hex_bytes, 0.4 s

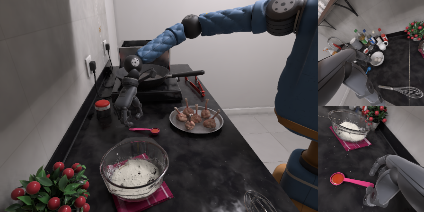R -98 397 624, 25 97 -7, -57 9 -82, 16, tips 17 23 108, 26 69 109, 6 44 75, -13 40 67. L 248 61 224, 0 100 0, 65 0 76, 96, tips 17 13 122, 29 -106 123, 6 -107 125, -18 -107 121. Camera 429, 0 46 89, 100 1 0

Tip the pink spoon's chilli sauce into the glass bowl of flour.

7F4810843800800800D35800800800800800800800800800800800800800800800800800800000800800800800800800800800800800800800
